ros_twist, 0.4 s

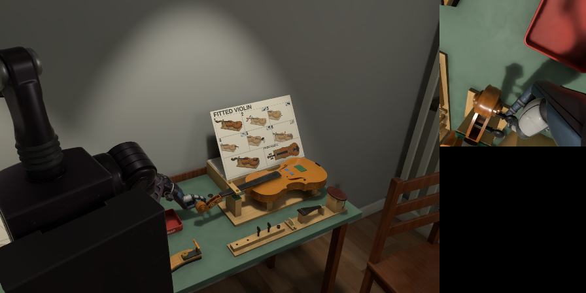R 322 -546 67, -50 -87 -5, 11 0 -99, 0, tips 5 33 102, 14 45 106, 5 38 53, -8 36 47, -19 35 43. Base. Camera -533 96 903, 66 -57 -49, -66 -75 -1

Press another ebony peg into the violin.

twist: {linear: {x: 0.009, y: -0.002, z: -0.002}, angular: {x: 0.00, y: 0.00, z: 0.00}}
gripper: {position: 0.000}
thumb: {thumb_x: 0.000, thumb_y: 0.000, thumb_z: 0.000}
index: {index_x: 0.000, index_y: 0.000, index_z: 0.000}
middle: {middle_x: 0.000, middle_y: 0.000, middle_z: 0.000}
ring: {ring_x: 0.000, ring_y: 0.000, ring_z: 0.000}
little: {little_x: 0.000, little_y: 0.000, little_z: 0.000}
cmd_vel: {linear: {x: -0.001, y: 0.000}, angular: {z: -0.002}}
